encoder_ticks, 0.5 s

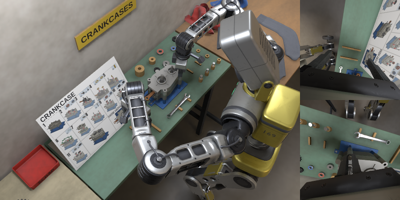R joints 95 37 -92 114 94 -89 -120, 384 -110 128, 0 0 -100, -30 96 0, 12. L joints 121 56 -112 110 108 -88 130, 407 247 192, 0 0 -100, 98 -19 0, 110. Torso joints 381. Base. Camera 40 769 1282, 28 -48 -83, -87 -50 0
3133,2472,1003,3346,3122,1031,677,12,3430,2683,770,3303,3271,1045,3523,110,381,0,0,2048

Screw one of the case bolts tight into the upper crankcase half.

3157,2470,979,3347,3134,1046,1369,7,3432,2683,771,3302,3273,1043,3523,110,379,0,0,2048
